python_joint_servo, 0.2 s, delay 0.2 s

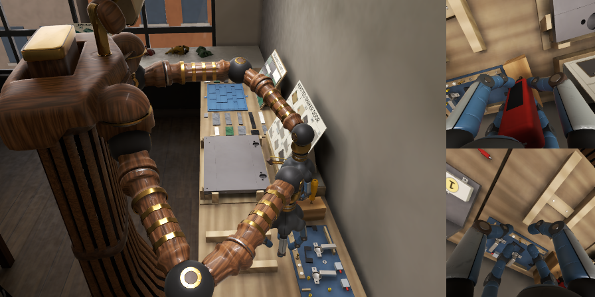R joints 80 74 -92 124 76 -97 -26, 525 -406 169, 0 1 -100, 34 94 1, 50, tips 0 -35 179, 35 0 179, 0 35 179, -34 0 179. L joints 4 91 -106 79 94 -74 5, 679 -147 141, 0 0 -100, -35 94 0, 38, tips 0 30 177, 29 -1 177, -1 -28 177, -28 0 177. Torso joints 401. Base. Camera 181 -1121 1097, 17 80 -57, 98 -21 -1
right.servo_j([1.402, 1.295, -1.611, 2.170, 1.319, -1.687, -0.462])
right.gripper.move(0.050)
right.move_thumb(0.000, -0.035, 0.179)
right.move_index(0.035, 0.000, 0.179)
right.move_middle(0.000, 0.035, 0.179)
right.move_ring(-0.034, 0.000, 0.179)
left.servo_j([0.064, 1.590, -1.855, 1.382, 1.640, -1.292, 0.089])
left.gripper.move(0.038)
left.move_thumb(0.000, 0.030, 0.177)
left.move_index(0.029, -0.001, 0.177)
left.move_middle(-0.001, -0.028, 0.177)
left.move_ring(-0.028, 0.000, 0.177)
torso.move(0.401)
base.move(0.000, 0.000, 0.000)

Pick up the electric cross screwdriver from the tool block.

right.gripper.move(0.174)
right.move_thumb(0.000, -0.104, 0.181)
right.move_index(0.138, 0.000, 0.164)
right.move_middle(0.000, 0.103, 0.181)
right.move_ring(-0.128, 0.000, 0.170)
left.servo_j([0.064, 1.591, -1.855, 1.383, 1.641, -1.293, 0.089])
left.gripper.move(0.024)
left.move_thumb(0.000, 0.005, 0.163)
left.move_index(-0.007, 0.004, 0.154)
left.move_middle(0.003, 0.007, 0.154)
left.move_ring(0.009, -0.002, 0.152)
